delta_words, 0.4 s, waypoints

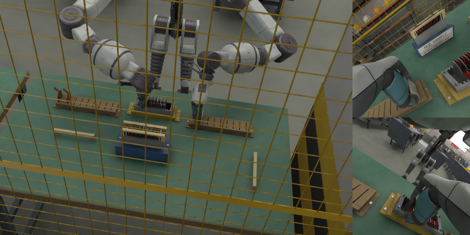R -71 1345 1428, 0 100 0, 16 0 99, 29, tips 22 24 153, 22 91 155, 9 56 80. L 172 1350 1360, 0 100 0, 15 0 99, 28, tips 22 -24 153, 22 -91 155, 9 -54 81. Base. Camera 1420, 4 71 70, 100 -6 0

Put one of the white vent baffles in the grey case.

R right 0 tipaway 0 close 16t500506500i501494499m500500500 L up 2 close 14t501493499i501506499m500499498 B500500500
